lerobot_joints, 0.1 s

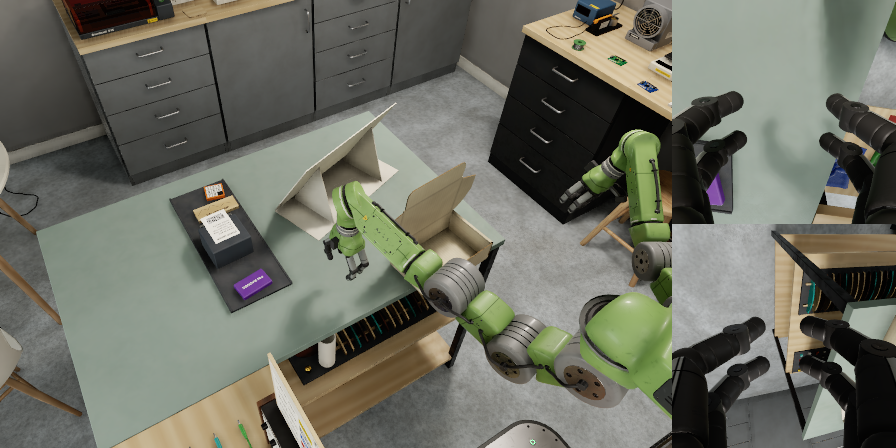R joints 32 -6 78 49 84 -150 -52, 517 -364 986, 25 24 -94, -7 97 23, 26, tips 18 -22 147, 18 21 146, -18 21 146, -18 -21 146. L joints 13 45 43 13 43 -122 36, 678 327 972, 5 0 -100, -99 -11 -5, 65, tips 19 41 146, 18 -40 146, -18 -40 147, -18 40 147. Torso joints 698. Base. Camera -27 791 2075, 57 -35 -75, -51 -86 1
{"right_j1.pos": 31.6, "right_j2.pos": -6.1, "right_j3.pos": 77.8, "right_j4.pos": 49.2, "right_j5.pos": 84.0, "right_j6.pos": -150.4, "right_j7.pos": -51.5, "right_grip.pos": 21, "right_thumb_x.pos": 18.5, "right_thumb_y.pos": -21.8, "right_thumb_z.pos": 146.7, "right_index_x.pos": 18.4, "right_index_y.pos": 20.6, "right_index_z.pos": 146.3, "right_middle_x.pos": -18.4, "right_middle_y.pos": 20.8, "right_middle_z.pos": 146.3, "right_ring_x.pos": -18.4, "right_ring_y.pos": -20.8, "right_ring_z.pos": 146.4, "left_j1.pos": 12.6, "left_j2.pos": 45.4, "left_j3.pos": 43.1, "left_j4.pos": 13.5, "left_j5.pos": 42.9, "left_j6.pos": -122.4, "left_j7.pos": 36.4, "left_grip.pos": 51, "left_thumb_x.pos": 18.6, "left_thumb_y.pos": 40.5, "left_thumb_z.pos": 146.5, "left_index_x.pos": 18.4, "left_index_y.pos": -40.0, "left_index_z.pos": 146.2, "left_middle_x.pos": -18.4, "left_middle_y.pos": -40.2, "left_middle_z.pos": 146.6, "left_ring_x.pos": -18.4, "left_ring_y.pos": 39.9, "left_ring_z.pos": 146.5, "t1.pos": 697.5, "forward.pos": 0.0, "left.pos": 0.0, "turn_left.pos": 0.0}

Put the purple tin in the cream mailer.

{"right_j1.pos": 33.1, "right_j2.pos": -6.4, "right_j3.pos": 78.3, "right_j4.pos": 48.7, "right_j5.pos": 84.7, "right_j6.pos": -150.1, "right_j7.pos": -55.1, "right_grip.pos": 22, "right_thumb_x.pos": 18.5, "right_thumb_y.pos": -22.3, "right_thumb_z.pos": 146.9, "right_index_x.pos": 18.4, "right_index_y.pos": 21.8, "right_index_z.pos": 146.6, "right_middle_x.pos": -18.4, "right_middle_y.pos": 22.0, "right_middle_z.pos": 146.5, "right_ring_x.pos": -18.4, "right_ring_y.pos": -22.1, "right_ring_z.pos": 146.6, "left_j1.pos": 12.4, "left_j2.pos": 47.0, "left_j3.pos": 40.7, "left_j4.pos": 14.1, "left_j5.pos": 41.4, "left_j6.pos": -120.0, "left_j7.pos": 35.8, "left_grip.pos": 51, "left_thumb_x.pos": 18.5, "left_thumb_y.pos": 40.7, "left_thumb_z.pos": 146.5, "left_index_x.pos": 18.4, "left_index_y.pos": -40.3, "left_index_z.pos": 146.3, "left_middle_x.pos": -18.4, "left_middle_y.pos": -40.9, "left_middle_z.pos": 146.6, "left_ring_x.pos": -18.4, "left_ring_y.pos": 40.2, "left_ring_z.pos": 146.6, "t1.pos": 697.5, "forward.pos": 0.0, "left.pos": 0.0, "turn_left.pos": 0.0}
